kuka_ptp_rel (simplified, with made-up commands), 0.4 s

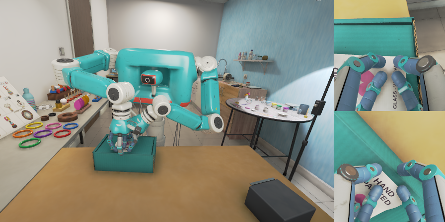R joints 79 24 -77 84 -100 82 -26, 453 -31 97, 2 1 -100, 20 -98 0, 31, tips 0 -22 124, 22 0 123, 0 23 124, -22 0 123. L joints 31 13 -43 110 -132 74 -64, 365 -63 98, 10 -71 -70, -64 -58 50, 16, tips 0 16 123, 16 0 123, 0 -13 122, -14 0 123. Torso joints 435. Base. Camera 919 182 425, -94 -11 -32, -14 99 6

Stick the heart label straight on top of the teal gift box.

R: PTP_REL {A1 -1.20, A2 0.69, A3 2.15, A4 -2.04, A5 3.96, A6 -0.08, A7 -3.56}
R: GRIP(30.4)
R: SET_thumb({thumb_x 0.0, thumb_y 1.4, thumb_z 0.0})
R: SET_middle({middle_x 0.0, middle_y -1.0, middle_z -1.0})
L: PTP_REL {A1 -0.02, A2 -0.01, A3 -0.04, A4 0.10, A5 -0.09, A6 0.04, A7 0.07}
L: GRIP(43.1)
L: SET_middle({middle_x 0.0, middle_y -1.4, middle_z 0.5})
L: SET_ring({ring_x -1.0, ring_y 0.0, ring_z 0.3})
